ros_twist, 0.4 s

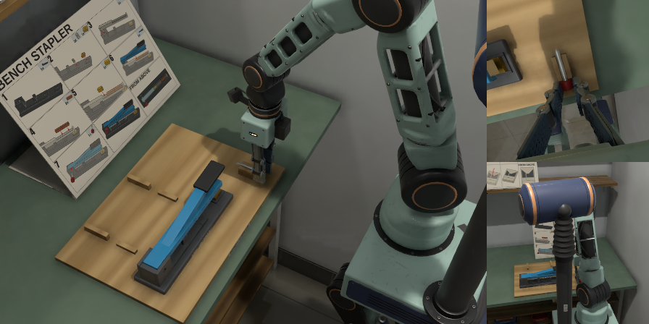R 365 -28 895, 0 0 -100, 2 -100 0, 20. Camera -35 766 1909, 33 -58 -74, -87 -49 0

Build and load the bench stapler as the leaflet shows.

twist: {linear: {x: -0.055, y: 0.098, z: 0.060}, angular: {x: 0.00, y: 0.00, z: 0.00}}
gripper: {position: 0.000}
